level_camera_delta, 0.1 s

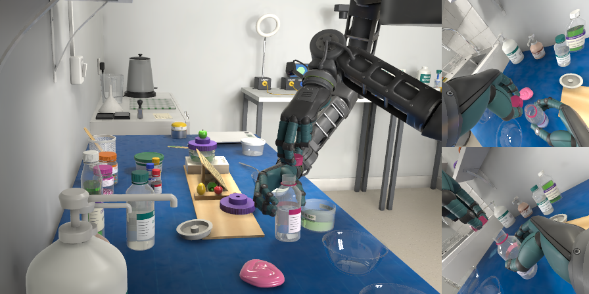R 145 336 867, 23 30 -92, -97 -2 -25, 44, tips 16 16 124, 22 75 126, 4 74 125, -12 71 122. L 149 234 851, 0 100 0, 55 0 83, 25, tips 15 -30 124, 24 -68 125, 6 -71 125, -10 -43 56. Base. Camera 433, 1 25 97, 100 -3 0

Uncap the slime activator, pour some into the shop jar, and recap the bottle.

R502509500501500500485t502538489i499478495m500488497r501496499 L494508502500500500485t501485495i499508498m501507498r500501501 B500500500
